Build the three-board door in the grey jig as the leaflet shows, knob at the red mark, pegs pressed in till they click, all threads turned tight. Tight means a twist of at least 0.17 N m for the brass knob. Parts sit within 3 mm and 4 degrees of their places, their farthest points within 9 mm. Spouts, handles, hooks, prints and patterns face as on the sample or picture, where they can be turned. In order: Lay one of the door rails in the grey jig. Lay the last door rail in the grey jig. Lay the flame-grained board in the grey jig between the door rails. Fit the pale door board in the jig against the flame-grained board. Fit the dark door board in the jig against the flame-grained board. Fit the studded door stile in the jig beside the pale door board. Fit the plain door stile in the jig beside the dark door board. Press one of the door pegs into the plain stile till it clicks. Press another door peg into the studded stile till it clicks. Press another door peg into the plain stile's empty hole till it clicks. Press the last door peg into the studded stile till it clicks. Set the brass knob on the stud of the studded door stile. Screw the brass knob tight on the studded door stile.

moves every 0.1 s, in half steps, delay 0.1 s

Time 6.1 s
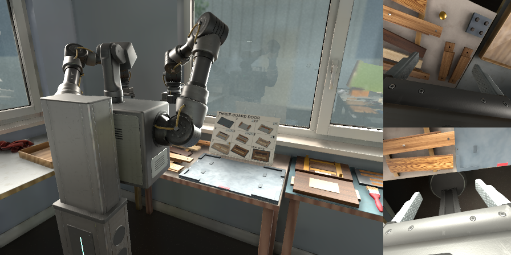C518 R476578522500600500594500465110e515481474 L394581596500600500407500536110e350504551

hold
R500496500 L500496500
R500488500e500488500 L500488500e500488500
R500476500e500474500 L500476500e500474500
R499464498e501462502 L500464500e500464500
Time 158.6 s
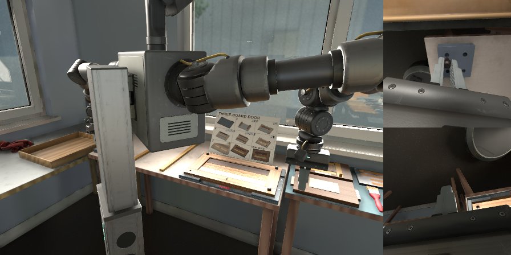C518 R584600405500600500410500543000e591503351 L352636586500600500567500574014e358521542

L600478470
L605492470
L608498471e502506503
L609500472e504514516
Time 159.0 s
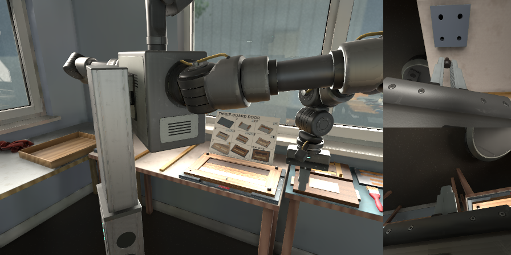C518 R584600404500600500410500543000e591503351 L372630579499600501567500575014e357515539

L609500472e512514530
L610500474e518518540
L608502475
L608500475
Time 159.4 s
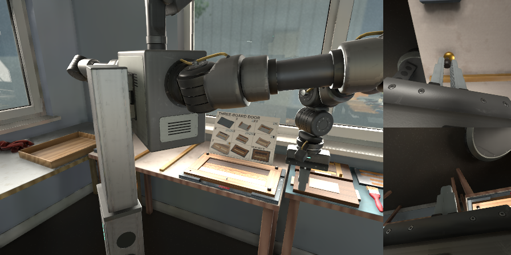C518 R584601404500600500410500543000e591504351 L395630573500600501567500575014e360519544

L611502476
L610500474
L610500474e575520595
L610500474e597512606
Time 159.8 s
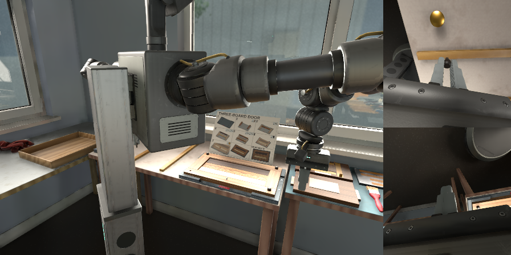C518 R584600404500600500410500543000e591503351 L418630568500600501567500574014e370522561

L607498473e622500612
L608500471e644504607
L609502465
L607500462
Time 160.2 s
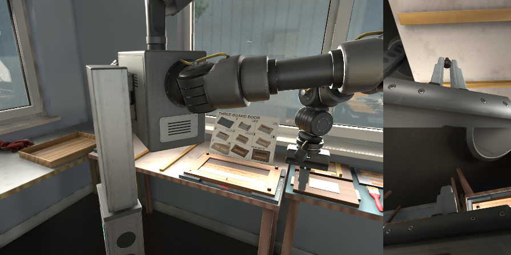C518 R584600405500600500410500543000e591503351 L442630562500600500567500574014e396524584

L605500458
L604500457
L603500450
L597498444
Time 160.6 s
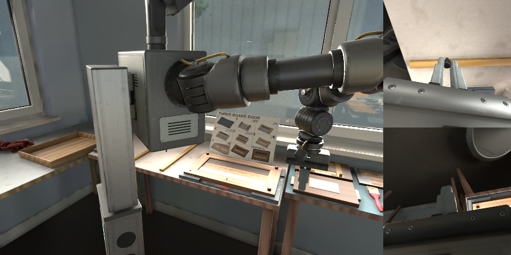C518 R584600405500600500410500543000e591503351 L464630553500600500567500574014e431531596

L593498437
L586500428
L576500420
L566502409e669512433
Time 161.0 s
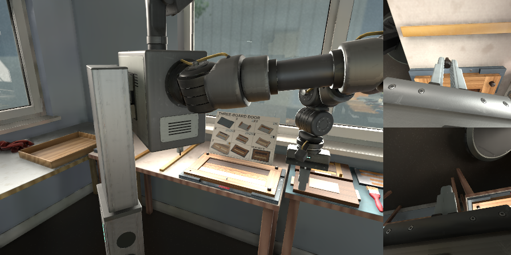C518 R584600405500600500410500543000e591503351 L484630539500600500567500574014e469536593

L551504404e659514416
L535508408e633520410
L520514417e600528417
L508524442e559534441
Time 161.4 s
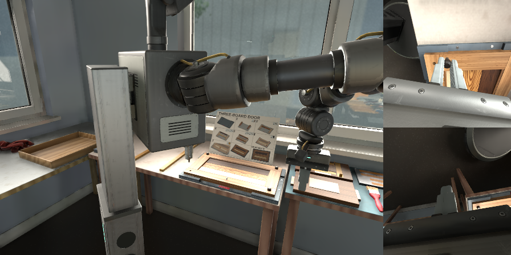C518 R584601404500600500410500543000e591503351 L495631519500600500567500574014e502539576

L502530467e524536466
L499520487499500498500e505522488
hold
hold
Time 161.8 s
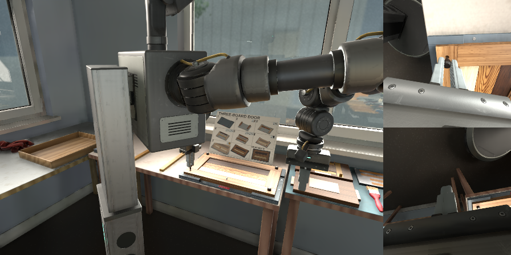C518 R584600404500600500410500543000e591503351 L496636511500600500567500575014e510546566

L500500500
L500502500
L500508500
L498514501
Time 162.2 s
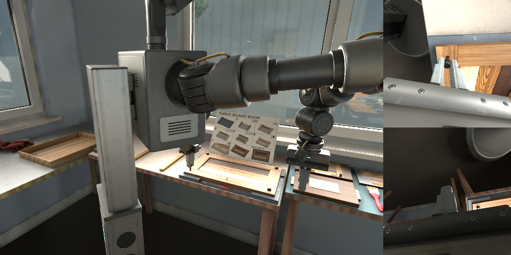C518 R584600404500600500410500543000e591503351 L496636511500600500567500574014e509546567

L498518501
L498522501
L500526500
L498532501
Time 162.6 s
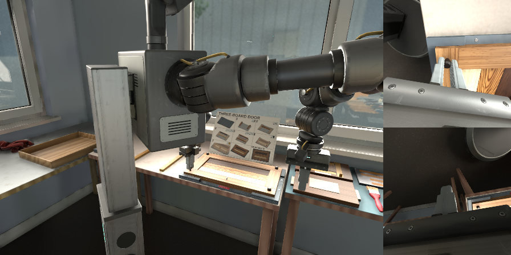C518 R584600404500600500410500543000e591503351 L496639511500600500567500574014e508549567

L498532501
L498532501
L498534501
L498532501
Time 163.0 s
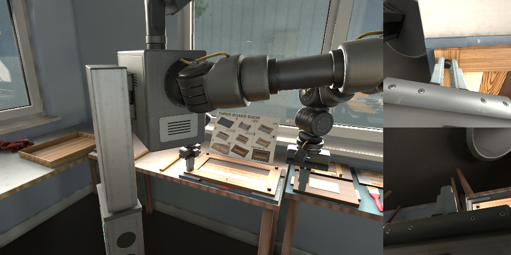C518 R583600404500600500410500543000e591503351 L496642511501600500567499574014e506551568

L498518501
L498504501
L498502501
hold
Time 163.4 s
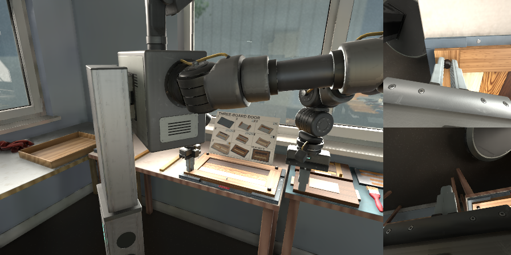C518 R584601404500600500410500543000e591504351 L496642511500600500567500574014e506551568

hold
hold
L498502501500500500531
hold
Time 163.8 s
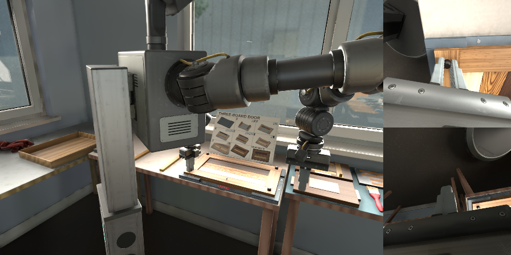C518 R584600404500600500410500543000e591503351 L496642511500600500567500574014e506552568

hold
L500502500
hold
hold
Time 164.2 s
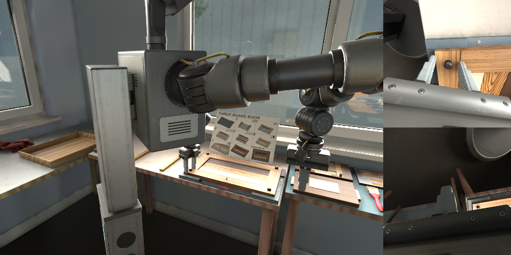C518 R584600404500600500410500543000e591503351 L496642511500600500567500574045e506552568

L502496503
L502468512500498500500
L499440526
L490440559500496500500
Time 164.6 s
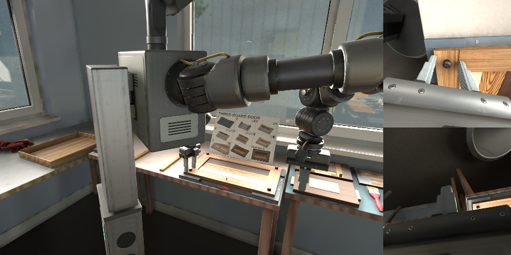C518 R584600405500600500410500543000e591503351 L496639512500600500566500575045e506549568

L479460588500494500500e404442590
L462480602500492500500e367456594
L445492601500492500500
L430498591500492500500
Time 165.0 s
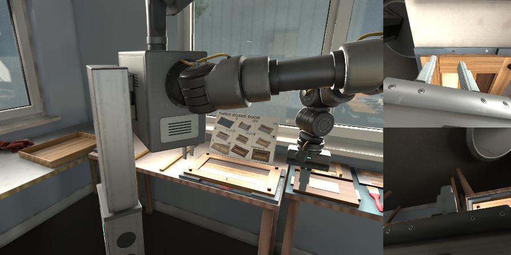C518 R584600404500600500410500543000e591503351 L492630528500600500563500577045e489537585

L420500578500492500500
L411500569500494500500
L404500562500494500500
L399500553500492500500
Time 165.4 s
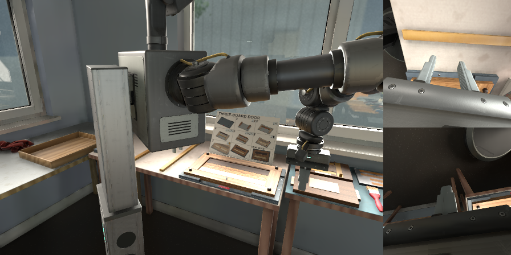C518 R584600404500600500410500543000e591503351 L476630546500600499559500581045e451533596

L394500549501492502500
L395500542503494501500
L392500536502494499500
L393498534500494500500
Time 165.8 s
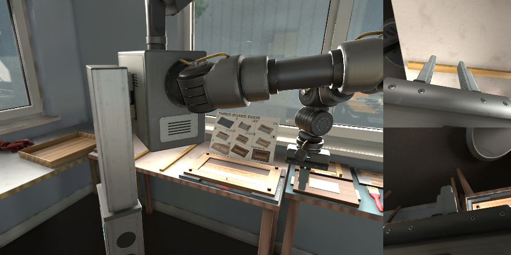C518 R584600405500600500410500543000e591503351 L454630557500600500555500584045e413528592

L390498533500494500500
L389500531500494500500
L387500528500494500500
L389502527500494500500e415468415
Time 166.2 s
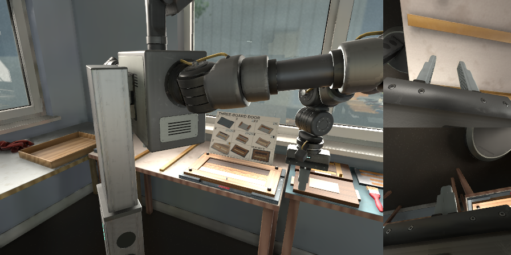C518 R584600405500600500410500543000e591503351 L430630564500600500550500586045e384519576

L390506526
L397516525500496500500
L406528521501494502500
L429540517
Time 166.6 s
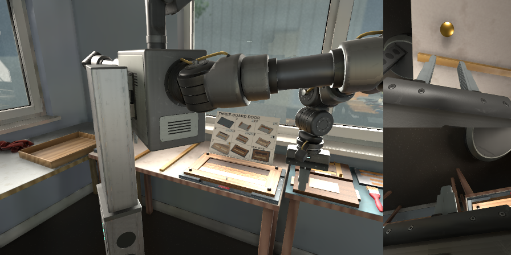C518 R584600404500600500410500543000e591503351 L407631570500600499547500588045e370513560

L454546512500498500500e494528494
L478530506
hold
hold
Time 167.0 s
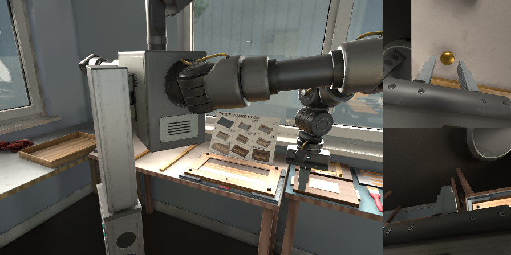C518 R584600405500600500410500543000e591503351 L396640573500600499545500589045e367516557

hold
hold
hold
L501518502
